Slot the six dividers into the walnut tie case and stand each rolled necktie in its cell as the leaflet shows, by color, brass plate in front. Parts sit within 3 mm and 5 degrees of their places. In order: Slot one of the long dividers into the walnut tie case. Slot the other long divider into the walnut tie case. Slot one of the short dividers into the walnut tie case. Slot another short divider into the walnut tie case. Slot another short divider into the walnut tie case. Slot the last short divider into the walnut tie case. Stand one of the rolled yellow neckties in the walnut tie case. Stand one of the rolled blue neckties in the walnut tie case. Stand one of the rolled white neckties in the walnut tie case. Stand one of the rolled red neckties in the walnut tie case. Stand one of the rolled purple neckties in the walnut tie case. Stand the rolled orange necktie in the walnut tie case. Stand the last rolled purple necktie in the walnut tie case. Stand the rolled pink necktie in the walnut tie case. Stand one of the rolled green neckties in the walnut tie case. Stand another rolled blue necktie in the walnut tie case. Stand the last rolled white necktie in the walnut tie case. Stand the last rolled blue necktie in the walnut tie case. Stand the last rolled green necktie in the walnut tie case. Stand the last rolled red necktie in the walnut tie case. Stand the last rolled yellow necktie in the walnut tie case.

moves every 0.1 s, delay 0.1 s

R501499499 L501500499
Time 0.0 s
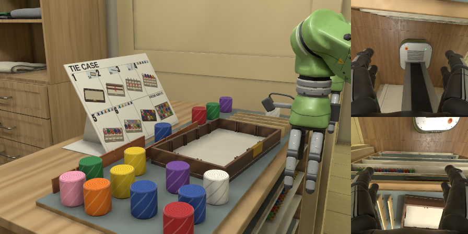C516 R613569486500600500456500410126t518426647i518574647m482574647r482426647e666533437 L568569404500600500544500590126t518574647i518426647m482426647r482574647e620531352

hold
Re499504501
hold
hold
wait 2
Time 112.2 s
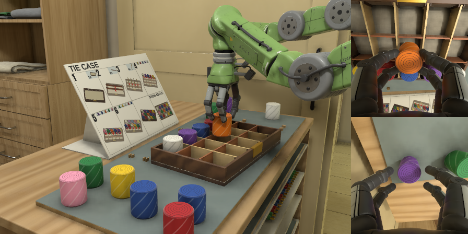C516 R557572603498600501441500419057t518464647i518537646m482536647r482463646e605503540 L538565484500600500441501419034t519524646i518474646m482474646r482524646e580527424

R502516498 L500521498
R501513499 L501523498t499477491i501533486m501532486r501470487
R501507499 L500518499500500501500t499474489i501537483m501536483r501466484
R501502498 L500512499t499476490i501535484m501535485r501468486
L501505498t499479492i501531487m501530488r501472488
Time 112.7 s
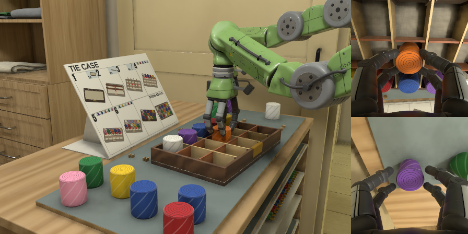C516 R557579603498600501441500419057t518464647i518537646m482536647r482464646e605504541 L537575484500600500441500419033t520523646i518474646m482474646r482524646e581531423

L501501498i501531487m501530488r501472488
Li501531487m501530488r501472488
hold
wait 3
R501498497 L500500497i501531487m501530488r501472488
Li501531487m501530488r501472488
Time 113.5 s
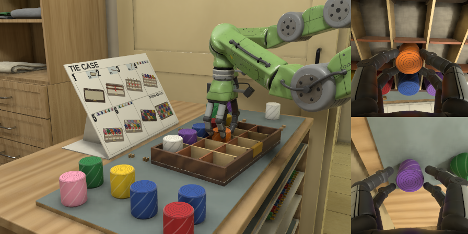C516 R557579603498600501441500419057t518464647i518537646m482536647r482463646e605504541 L538576484500600500441500419034t520524646i518474646m482474646r482524646e581532423

Li501531487m501530488r501472488
Li501531487m501530488r501472488
Li501531487m501530488r501472488
Rt500503500i500497500m500497500r500503500 Lt499483494i501526490m501525491r501477491
Rt500505500i500495500m500495500r500505500 Lt500494499i500509498m500509498r500492498
R501499498t500505500m500495500 Lt500501500i500499500m500499500r500501500
R501500498t500505500i500495500m500495500r500505500 Lt500501500i500499500m500499500r500501500
Rt500505500i500495500m500495500r500505500 Lt500502500i500499500m500499500r500501500
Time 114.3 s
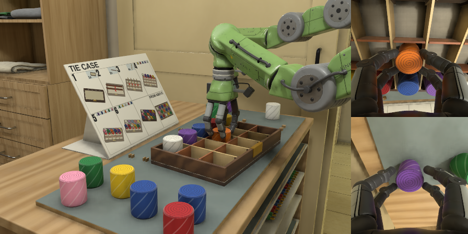C516 R557579603498600501441500419049t518468647i518533646m482532647r482467646e605504541 L537576484500600500441500419036t520525647i518472646m482473646r482525646e581532422

R501500498t500505500i500495500m500495500r500505500 Lt500502500i500499500m500499500r500502500
Rt500505500i500495500m500495500r500505500 Lt500506500i500495500m500495500r500505500
Rt500502500i500495500m500500499r500499500 Lt499507500i500494500m500494500r500507500
Rt500500499i500495500r500499500 L500498499t499505500m500494500r500505500
R501494497t500512496i500485496m500482495r500516496 L500492499i500499500m500499500
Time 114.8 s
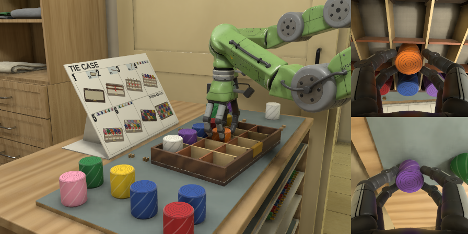C516 R557579603498600501441500419038t518473647i518527647m482529647r482471647e605504541 L537576483500600500441500419047t520531647i518468646m482468646r482530646e581532422

R501486497t500523491i500471488m500467488r500532488 L500485498i500501500
R501472498t500523492i500471488m500468488r500533487 L497480495500501500500
R501460498 L491478491
R501456497t500522492i500470487m500467487r500534486 L480484482500502500500
R501460494t499524490i500466484m500463484r500537483 L469493473500503500500
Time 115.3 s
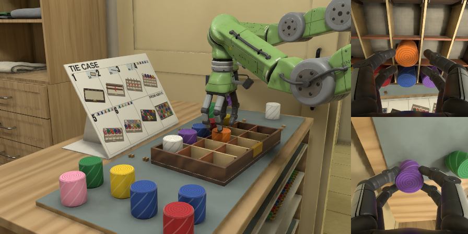C516 R557570603498600501441500419032t519476646i518524646m482527646r482473646e606504540 L536569482500600500441500420050t519533647i518467646m482467646r482533646e580529422

R500473483t499527488i500463481m500459481r500541480 L460499466500503500500
R500484471t499528487i500461479m500457479r500542478 L456500464500503500500
R500494457 L456499463500504500500
R500497447i500461480m500458479 L456499462500504501500
R501499442 L456499463500504501500
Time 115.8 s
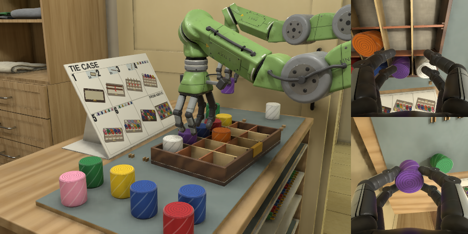C516 R557558593498600502441500419031t519477645i518524646m482526646r482473646e608508532 L516567466501600500436501423050t519533647i518467646m482467646r482533646e573526418

R501499440 L456499463500504501500
R501500441 L456499463500504501500
R500501441 L456499463499504501500
R500501441 L456500464499504501500
R500500441e513503467 L456499464500504501500e483496497
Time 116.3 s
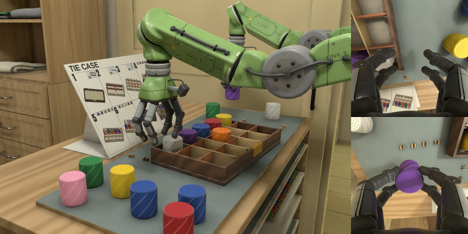C516 R558557563497600502441500419031t519477645i518524646m482526646r482474646e615518512 L493567447501600500430501428050t519533647i518467646m482467646r482533646e560522414

R500500441e507499482 L456499463500503501500e468485491
R500500440 L456498463500503501500
R501501440 L456499464500504501500
R501501441 L456499465500504501500
R501501446 L457498466500504501500
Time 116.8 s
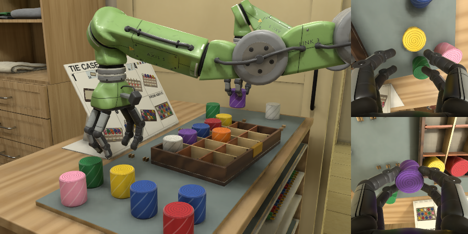C516 R558558533498600502441500419031t519477645i518524646m482526646r482474646e623522496 L469568427501600500426501433050t519533647i518467646m482467646r482533646e544514409

R501503453 L461500468500503502500
R501510467 L471506476500502502500
R501518481 L481511485500502502500
R502517492 L491509494
R502512498 L497504500
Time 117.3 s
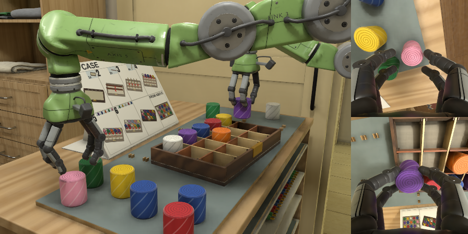C516 R558562512498600502441501419031t519477645i518524646m482526646r482474646e628527488 L452570412501600501422502437050t519533647i518467646m482467646r482533646e528503404

hold
hold
L503499500
hold
R501500500
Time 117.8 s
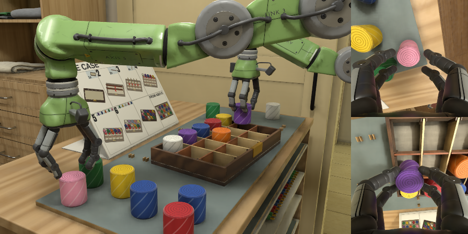C516 R558565511498600501441500419031t519477645i518524646m482526646r482474646e628529488 L450572412500600501422500437050t519533647i518467646m482467646r482533646e527503404

Rt499527488i501461479m501458479r501542478
Ri501461479m501458479r501542478
Ri501461479m501458479r501542478
R502499501i501461479m501458479r501542478 L502498501
R503500502i501461479m501458479r501542478 L503497502
Ri501461479m501458479r501542478
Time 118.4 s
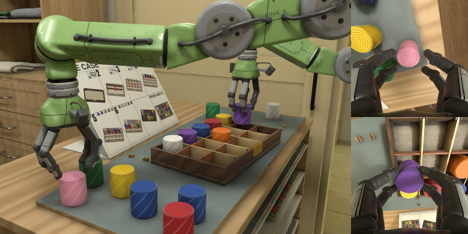C516 R558565512498600501441500419031t519477645i518524646m482526646r482474646e628529488 L450572412500600501422500437050t519533647i518467646m482467646r482533646e528503404

Ri501461479m501458479r501542478 L503498501
R501499501i501461479m501458479r501542478
Ri502461479m502458479r501542478
R501500501i502461479m502458479r502542478 L502499500t500503500i500497500m500497500r500503500e498506501
R502503500i502461479m502458479r502542478 L502502500e498506501
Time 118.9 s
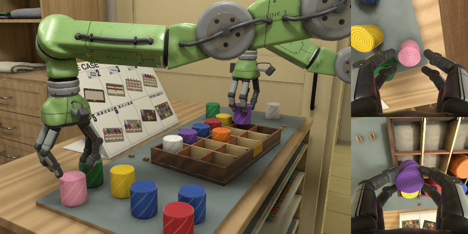C516 R558565512498600501441500419031t519477645i518524646m482526646r482474646e628529488 L451571413500600501422500437050t519533647i518467646m482467646r482533646e528504404

R503507500i502461480m502458480r502542478 L502507501t500503500i500497500
R502514500i502461480m502458480r502543478e503505499 L501512501
R502522501i502461480m502458480r502543478 L502517501499500500500
R502523500i502461480m502458480r502543478 L502514500
R502518500i502461480m502458480r502543478 L502508500
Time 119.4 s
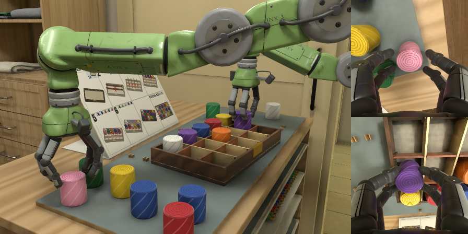C516 R559573512499600501441500419031t519477645i518524646m482527646r482474646e629532488 L451577413500600500422500437056t519536647i518464646m482464646r482536646e527506404

R502511500i502461480m502458480r502543478 L502503500
R502506500i502461480m502458480r502543478
Ri502461480m502458480r502543478
Rt498527489i502461480m502458480r502543478
Ri502461479m502458480r502543478
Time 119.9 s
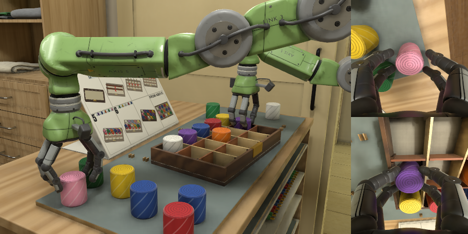C516 R559577512498600501441500419031t519477645i518524646m482526646r482474646e630535488 L451579413500600500422500437056t519536647i518464646m482464646r482536646e527507404

Ri502461480m502458480r502543478
Rt499521492i502469486m502467487r502533486 Lt500497500i500503500m500502500r500498500
Rt500507498i501489497m501488497r501512497 Lt500495500i500505500m500505500r500495500
Rt500499500i500501500m500500501r500500501 L501500500
Rt500499500i500501500m500501500r500499500 Lt500495500i500505500m500505500r500496500
Rt500499500i500501500m500501500r500499500 L502500500t500495500i500505500m500504500r500496500
Rt500498500i500501500m500501500r500499500 Lt500495500i500505500m500504500r500496500
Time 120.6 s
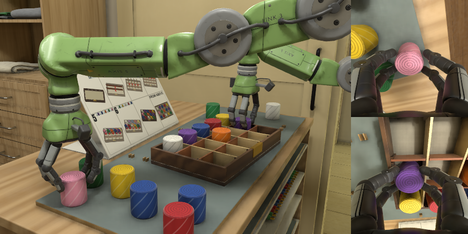C516 R559577512498600501441500419035t519475646i518526646m482529647r482471647e630535488 L450579413500600500422500437047t519531647i518469646m482469646r482531646e527506404

Rt500494500i500505500m500504500r500496500 L502500501t500495500i500505500m500504500r500496500
Rt499493500i500507500m500505500r500495500 Lt500495500i500505500m500504500r500496500
R501499501 L502499500t500499500i500501500m500500501r500500501
R501492501i500503500m500501500r500499500 L502494500t500488496i500517495m500516496r500484496
R501485501 L502486500t500477490i500533486m500532487r500468487
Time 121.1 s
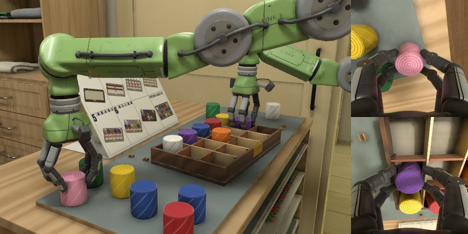C516 R559577512498600501441500419048t519468646i518532646m482533646r482467646e630535488 L451580413500600500422500437038t519526647i518472647m482472647r482528647e527506404

R503478503r500501500 L502472500t499469486i500543478m500542478r500458479
R507475507 L503461500t499473488i500538482m500538482r500463482
R514481518e503484504 L504457501t499479492i500531487m500531488r500470488e499494500
R522491530 L506459503500499500500t499476490i500535484m500534485r500466485
R528498540 L513471508t499473488i500539481m500538482r500462482
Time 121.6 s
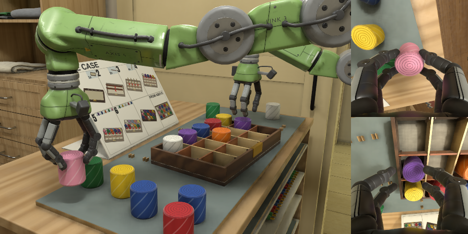C516 R561567516498600501441500419050t518467646i518533646m482533646r482467646e631530488 L451566413500600500422500437033t519524646i518475646m482475646r482525646e528505404

R531500545 L523484514500498499500t499471487i500540479m500540480r500461480
R532500548500500499500 L536494522500496499500
R533500548 L545497528500495499500t499472487
R534499548 L550500530500494499500
R534499548 L551499531500494499500
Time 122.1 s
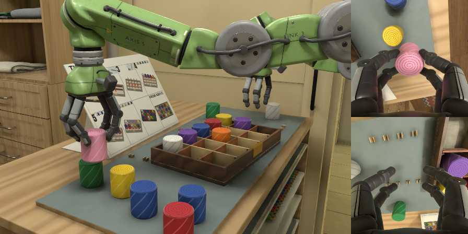C516 R576567539499600500441499419050t518467646i518533646m482533646r482467646e635527493 L464558421499600500425499433032t519524646i518475646m482475646r482525645e539512407

R533500548500500499500 L551500531500494499500
R532499548 L550500531500495499500
R532499547 L550500531500495498500
R530500544 L550500531500494498500
R524505535e500496519 L550500530500494499500
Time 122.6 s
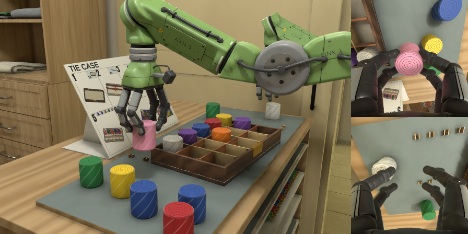C516 R592567564499600499441499419050t518467646i518533646m482533646r482467646e635525503 L489558438499600500432499426032t519523646i518475646m482475646r482525645e558521412

R518510526 L550500530500495499500
R510510513 L547501528500495498500
R504508504 L541504524500496498500
L529511516501497499500
L517518509501498499500
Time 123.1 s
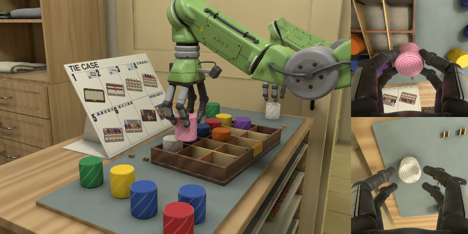C516 R600571576499600499441499419050t518467646i518533646m482533646r482467646e635525509 L513558453499600500440499420032t519523646i518475646m482475646r482525645e573524413

L507517504t499478491i501533486m501533486r501468486
L502512501t499481493i501529489m501529489r501472489
Lm501529489r501472489
Lr501472489
R501499499
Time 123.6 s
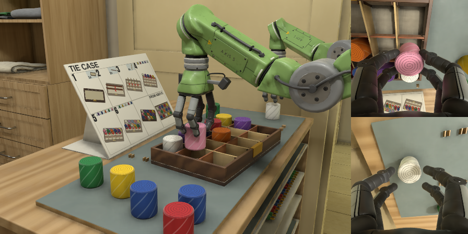C516 R600571576500600500441500419050t518467646i518533646m482533646r482467646e635525509 L517565456500600500441500419033t519524646i518475646m482474646r482525646e576529413

hold
hold
hold
L500500498
R499499498 L499501497
hold
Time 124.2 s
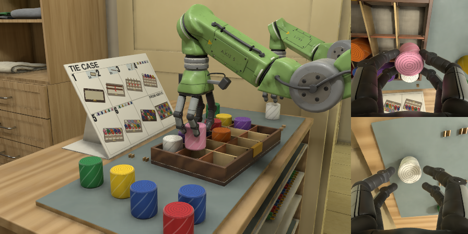C516 R600571576500600500441500419050t518467646i518533646m482533646r482467646e635525509 L517565456500600500441500419033t519524646i518475646m482474646r482525646e576529413

hold
R501499498
hold
L501500499
L501503499
